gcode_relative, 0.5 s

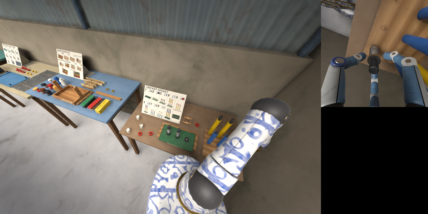R 276 -378 109, 0 0 -100, 89 -46 0, 48, tips 0 -31 146, 28 16 146, -28 16 146. Base. Camera 19 153 919, 66 2 -75, 2 -100 0

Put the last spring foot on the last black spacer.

G91 G1 X0.1 Y-0.1 Z-5.2 A0.0 B0.0 C0.0 S33.3
M100 (thumb) 0.0 6.2 0.0
M100 (index) -5.7 -3.0 0.0
M100 (middle) 4.6 -2.9 0.0
